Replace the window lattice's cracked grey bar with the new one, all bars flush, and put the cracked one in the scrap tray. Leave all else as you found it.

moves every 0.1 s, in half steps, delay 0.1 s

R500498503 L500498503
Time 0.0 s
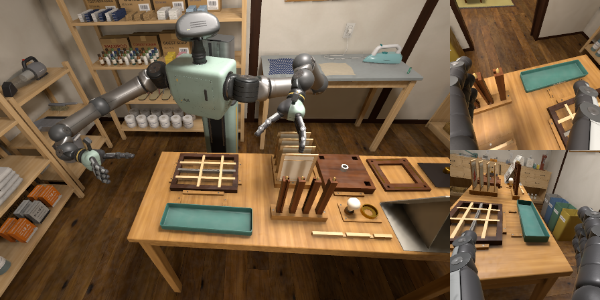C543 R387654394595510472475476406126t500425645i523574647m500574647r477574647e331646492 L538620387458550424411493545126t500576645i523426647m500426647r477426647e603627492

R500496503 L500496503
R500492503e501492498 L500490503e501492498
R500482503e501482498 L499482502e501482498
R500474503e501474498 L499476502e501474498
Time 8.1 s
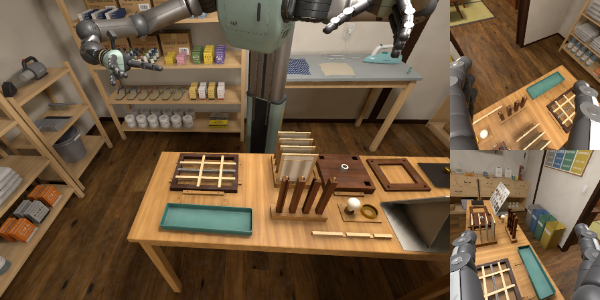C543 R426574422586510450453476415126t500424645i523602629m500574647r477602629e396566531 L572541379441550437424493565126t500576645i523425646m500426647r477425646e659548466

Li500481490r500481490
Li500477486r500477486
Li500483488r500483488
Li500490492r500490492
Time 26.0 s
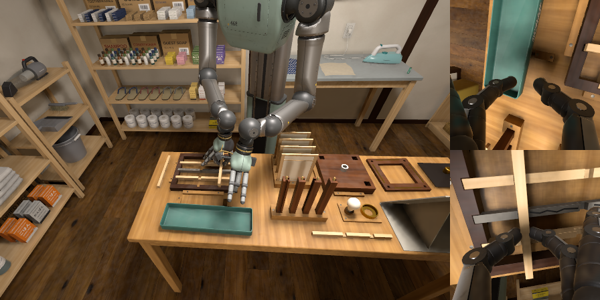C543 R485688426486599493401487510005t500488644i523584643m500511646r477581644e471625517 L499670376474591467495533594021t500520645i523401632m500481647r477401632e577627456

R460478511494498501500 L490502517502502501500
R438484514492500501500 L480508535505502504500
R413488518489500502500 L463516557508504503500
R396490521488500503500 L451520578509506504500
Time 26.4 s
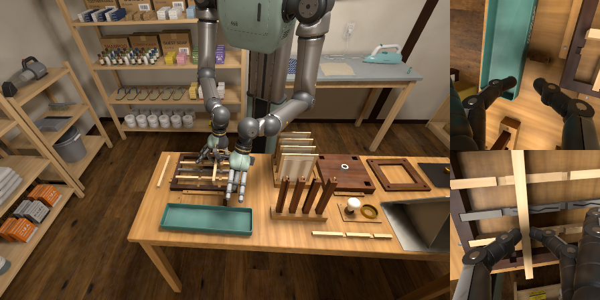C543 R475684427486598488401487509005t500488644i523584643m500511646r477581644e467626524 L496671381472591469496531595021t500520645i523401632m500481647r477401632e576628459

R387492522486498505500e460500545 L440526592514506505500
R389492520486498505500 L436528597515506506500
R387492522486498505500 L433532602515508506500
R390492521486498505500 L437532600514508508500e483502517
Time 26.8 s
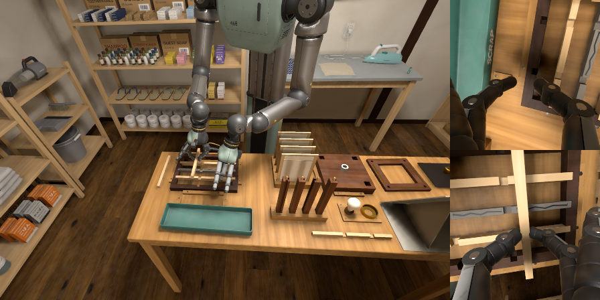C543 R450682431483596478402485510005t500488644i523584643m500511646r477581644e459626534 L482677401467592480499521598021t500520645i523401632m500481647r477401632e572628465

R391490520486500505500 L444526590512506507500
R397492519486500505500e478496526 L453522575511506505500
R409492516486498505500e477494521 L466516554509504504500
R422494515490498503500e481494516 L477510538508504503500
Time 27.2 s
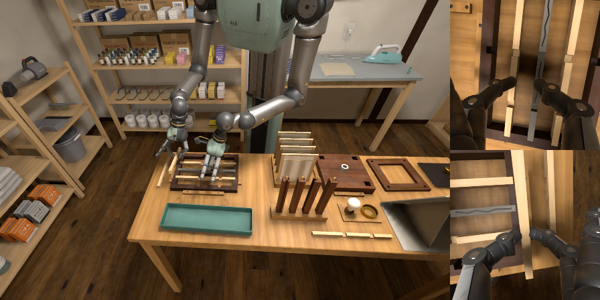C543 R426681435480593468402482510005t500488644i523584643m500511646r477581644e455625540 L470683419463592490504512599021t500520645i523401632m500481647r477401632e569629467

R447496511493500502500 L491504519
R465496507
R485496504497500500500 L503498500
hold
